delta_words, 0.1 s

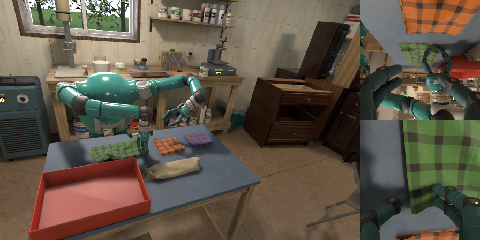R -131 666 880, -3 100 5, -46 -6 89, 39, tips 0 -29 146, 12 28 147, -12 28 147. L -12 542 1007, -73 60 -34, 42 0 -91, 57, tips 0 38 146, 12 -37 146, -12 -37 147. Base. Camera 689, 5 46 89, 99 -11 0

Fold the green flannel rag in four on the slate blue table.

R down 4 open 1t500500500i500500500m500500500 L open 1t500500500i500500500m500500500
